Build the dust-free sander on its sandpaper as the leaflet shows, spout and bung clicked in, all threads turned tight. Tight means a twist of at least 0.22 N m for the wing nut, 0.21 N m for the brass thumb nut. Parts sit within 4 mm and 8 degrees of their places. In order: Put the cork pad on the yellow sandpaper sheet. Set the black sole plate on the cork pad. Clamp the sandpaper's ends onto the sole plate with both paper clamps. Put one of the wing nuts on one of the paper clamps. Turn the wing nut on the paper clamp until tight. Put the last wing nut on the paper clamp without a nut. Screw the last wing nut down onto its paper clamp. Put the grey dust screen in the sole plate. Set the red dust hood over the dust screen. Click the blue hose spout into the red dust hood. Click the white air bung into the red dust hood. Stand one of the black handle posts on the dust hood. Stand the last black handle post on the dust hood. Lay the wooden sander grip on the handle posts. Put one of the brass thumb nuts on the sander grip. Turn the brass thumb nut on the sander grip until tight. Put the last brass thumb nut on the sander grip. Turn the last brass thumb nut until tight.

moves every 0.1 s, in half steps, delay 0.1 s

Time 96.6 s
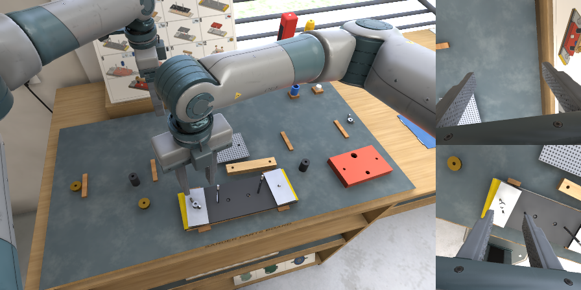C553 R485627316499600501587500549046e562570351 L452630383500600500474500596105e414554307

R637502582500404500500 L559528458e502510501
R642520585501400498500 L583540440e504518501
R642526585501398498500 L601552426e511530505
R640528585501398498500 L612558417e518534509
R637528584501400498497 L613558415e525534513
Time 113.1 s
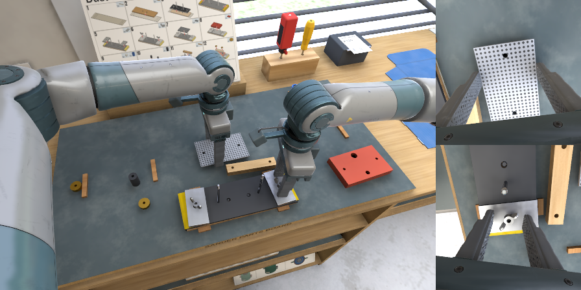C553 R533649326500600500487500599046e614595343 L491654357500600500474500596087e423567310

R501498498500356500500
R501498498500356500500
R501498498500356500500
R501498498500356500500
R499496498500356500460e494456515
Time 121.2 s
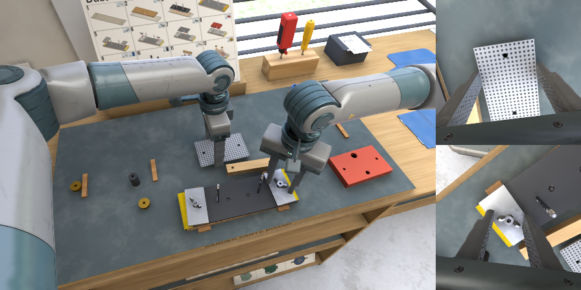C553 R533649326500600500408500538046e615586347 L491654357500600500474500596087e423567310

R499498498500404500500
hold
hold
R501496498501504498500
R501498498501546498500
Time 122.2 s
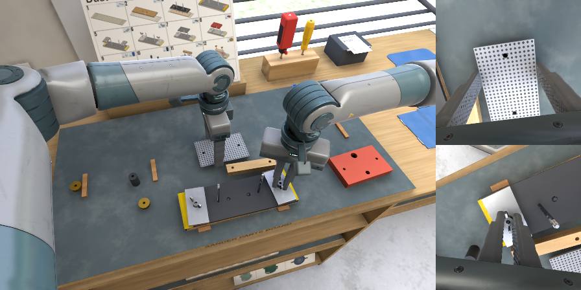C553 R533649326500600500408500538013e615585347 L491654357500600500474500596087e423567310

R501498496500644500500
R501498496500644500500
R501498496500644500500
R501498498500644500500
R501498498500646500500e499536483
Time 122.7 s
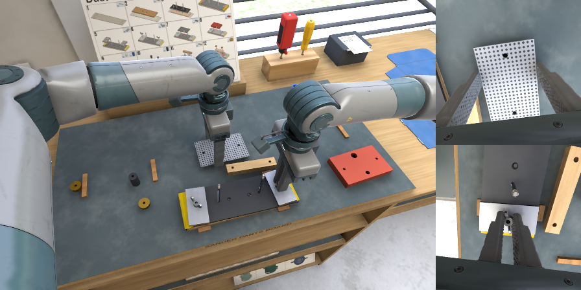C553 R533649326500600500489500599013e614594343 L491654357500600500474500596087e423567310

R499498498500648500500
R499498498500650500500
R499498498500650500500
R499498496500624500533
R499498496500576500500
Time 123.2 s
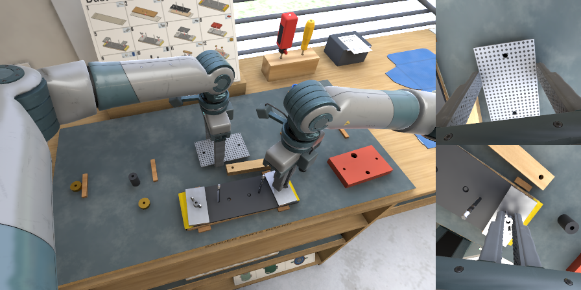C553 R533649327500600500583500555013e613603339 L491654357500600500474500596087e423567310

hold
R499498498500510500500
hold
hold
hold
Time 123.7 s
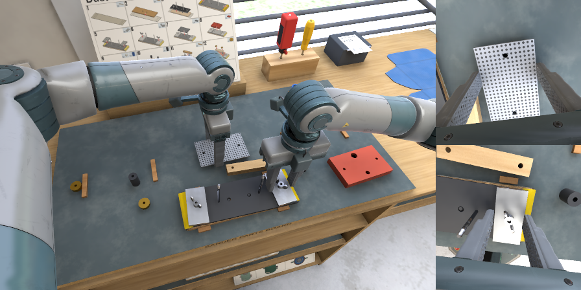C553 R533649326500600500597500524046e613606337 L491654357500600500474500596087e423567310

R501498498502450501500
R501498498502400501500
R501498498500362500500
R499498498500352500500
R499498498500350500500
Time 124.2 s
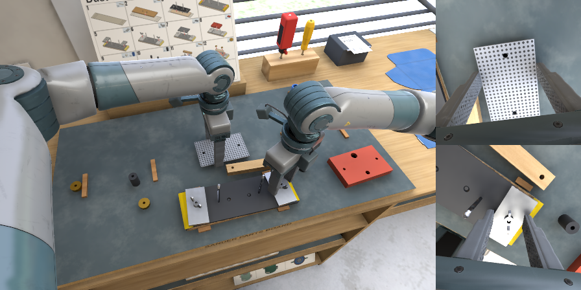C553 R533649326500600500569500573046e614602340 L491654357500600500474500596087e423567310

R501498498500350500500
R501498498500352500500
R501498498498354499500
R499498498498356499500
R501498498500356500500
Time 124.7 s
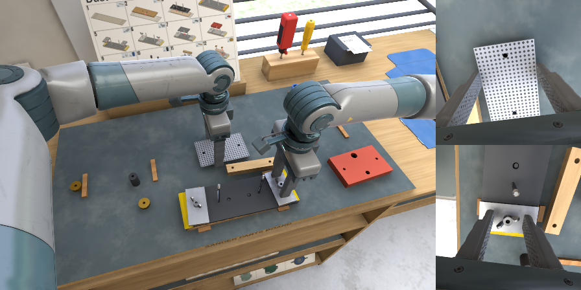C553 R533649326500600500466500594046e615592344 L491654357500600500474500596087e423567310

R501498498500356500500
R501498498500356500500
R501496498500356500500
R501496498500356500460
R499498498500386500500
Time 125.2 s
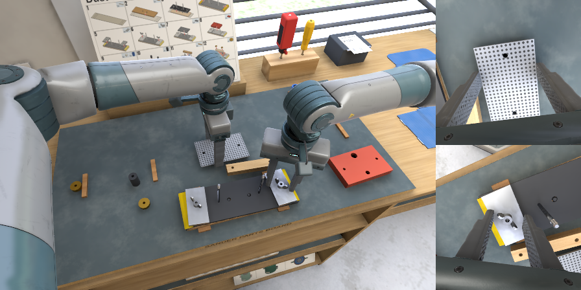C553 R533649326500600500401500516046e615584347 L491654357500600500474500596087e423567310

R499498498500432500500
hold
hold
R499498498500528500500e498502499
R499498498500576500500
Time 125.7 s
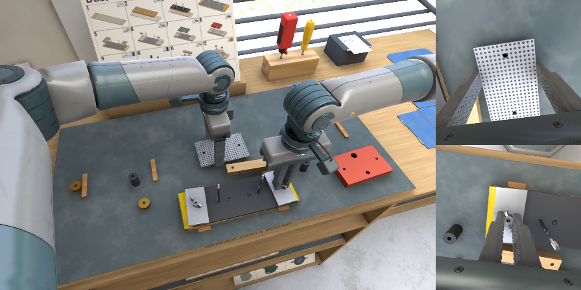C553 R533649326500600500403500476013e614581348 L491654357500600500474500596087e423567310

R499498498500616500500
R499498498500636500500
R499500498500642500500
R499500498500644500500
R499500498500644500500
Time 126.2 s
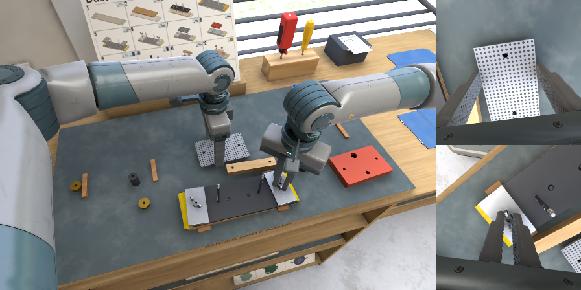C553 R533649326500600500419500559013e615586346 L491654357500600500474500596087e423567310

R499500498500644500500e504536487
R499500498499644502500
R499500498499646502500
R499500498500650500500
R499500498500650500500
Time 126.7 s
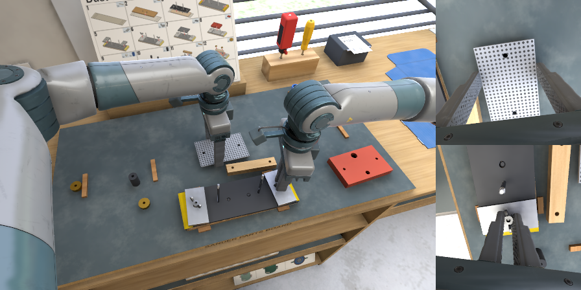C553 R533649326500600500513500599013e615594343 L491654357500600500474500596087e423567310

R499500498500652500500
R499500498500652500500
R499500498500636500533
R499500498500592500500
hold
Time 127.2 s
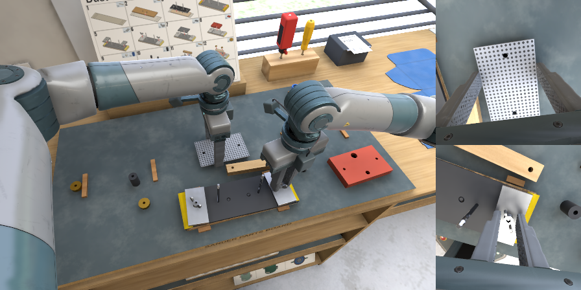C553 R533649326500600500593500536040e613604338 L491654357500600500474500596087e423567310

hold
R501498498502488501500
R501498498502440501500
R501498498500394500500
R499498498500364500500
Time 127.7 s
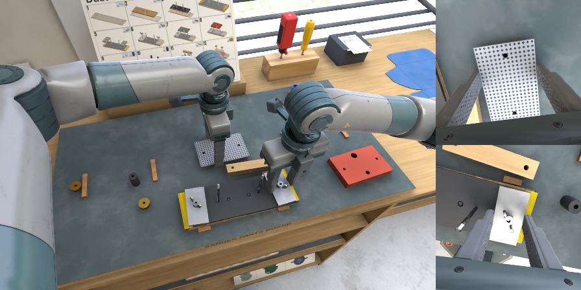C553 R533649326500600500591500542046e613605338 L491654357500600500474500596087e423567310

R501498498500354500500
R501498498500350500500
R501496498500350500500
R499496498500352500500
R499496498500354500500
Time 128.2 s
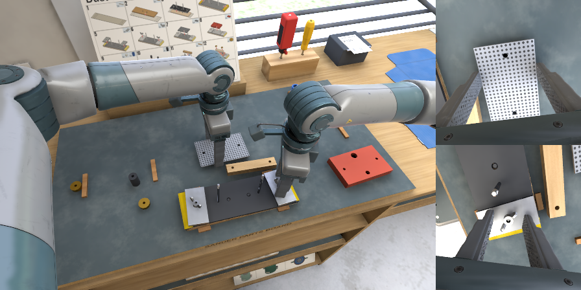C553 R533649326500600500505500600046e615596342 L491654357500600500474500596087e423567310

R499498498500354500500
R501498498498356499500e501454517
R501498498498356499500
R501498498500356500500
R501498498500356500500
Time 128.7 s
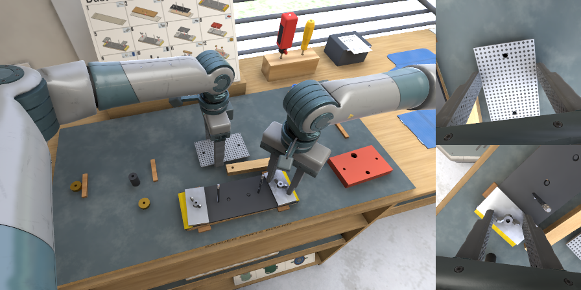C553 R533649326500600499414500552046e615587346 L491654357500600500474500596087e423567310

R501498498500360500460
R501498498500396500500
R499498498500440500500
hold
hold
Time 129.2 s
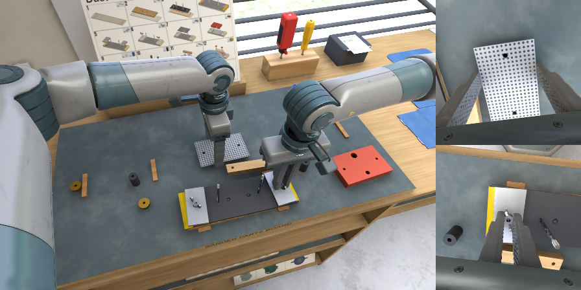C553 R533649326500600500403500476013e614580348 L491654357500600500474500596087e423567310

hold
hold
R501498498500548500500
R501498498500596500500
R501498498500630500500
R499498498500640500500
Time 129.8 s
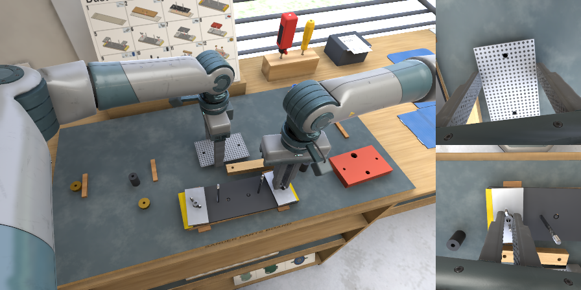C553 R533649326500600500400500498013e615582348 L491654357500600500474500596087e423567310

R499498498500644500500e501532490
R499498498500644500500
R499498498500644500500
R499498498500644500500
R499498498500644500500
